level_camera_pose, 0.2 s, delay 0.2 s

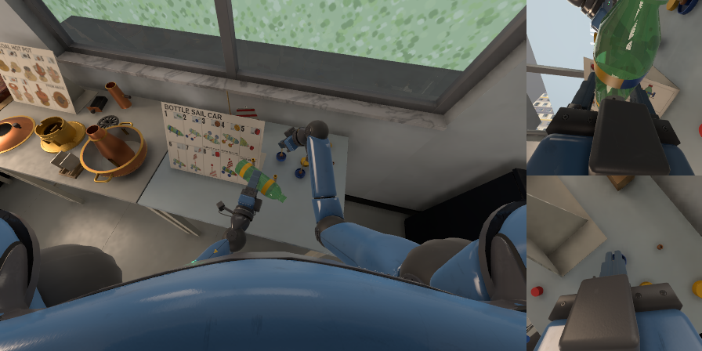R 84 680 524, -41 82 40, 70 0 72, 4. L -24 632 329, 29 5 96, -4 100 -4, 61. Base. Camera 803, 0 88 48, 100 0 0
R521670381459582540570500572004 L494658332529505596496600496061 B500500500

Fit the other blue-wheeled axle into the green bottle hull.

R523670378459582540570500572000 L494658332529505596496600496059
